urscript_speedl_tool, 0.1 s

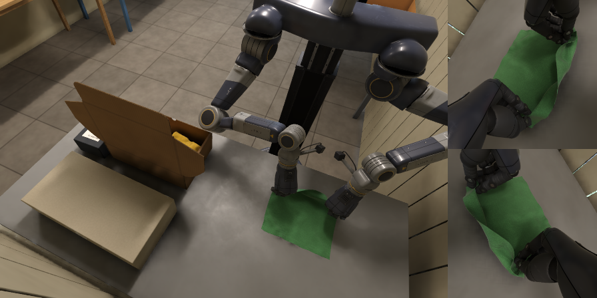R 250 818 421, -2 97 25, 8 25 -96, 0, tips 16 51 122, 21 56 127, 3 45 123, -13 47 122, -28 49 110. L 411 818 351, 21 97 16, 76 -26 60, 0, tips 16 -39 125, 22 -52 126, 3 -46 125, -12 -47 122, -28 -49 109. Base. Camera 1642, 3 81 59, 100 -4 0

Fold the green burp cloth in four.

speedl(in_tool([-0.011, 0.032, 0.046, 0.07, 0.00, 0.00]), a=5) # right
rq_move(255) # right
set_thumb([0.000, 0.000, 0.000]) # right
set_index([0.000, 0.000, 0.000]) # right
set_middle([0.000, 0.000, 0.000]) # right
set_ring([0.000, 0.000, 0.000]) # right
set_little([0.000, 0.000, 0.000]) # right
speedl(in_tool([-0.013, -0.027, 0.049, -0.08, -0.06, -0.01]), a=5) # left
rq_move(255) # left
set_thumb([0.000, 0.000, 0.000]) # left
set_index([0.000, 0.000, 0.000]) # left
set_middle([0.000, 0.000, 0.000]) # left
set_ring([0.000, 0.000, 0.000]) # left
set_little([0.000, 0.000, 0.000]) # left
set_base([0.000, 0.000, 0.00])
